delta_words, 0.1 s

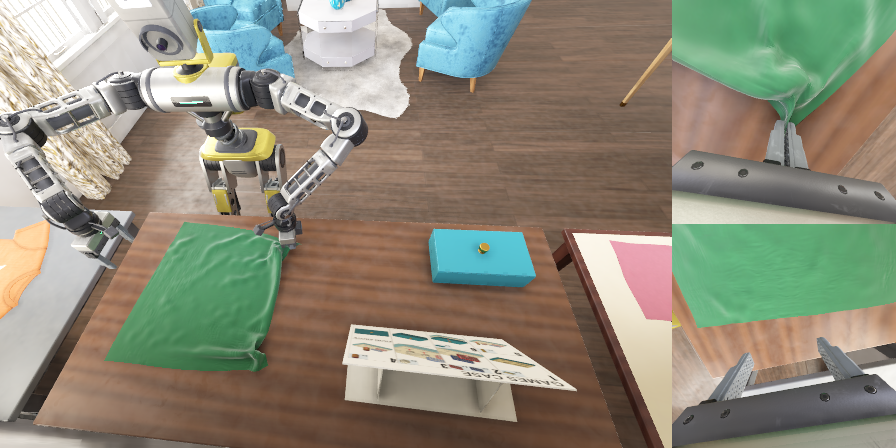R -686 736 443, 0 100 0, -9 0 -100, 88. L -199 866 525, -2 100 0, -12 0 99, 3. Base. Camera 1674, -5 82 57, 100 6 0

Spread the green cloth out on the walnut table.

R right 0 L right 1 up 31 away 9 tipnear 1 ccw 5 tipleft 3 open 1 B500500500
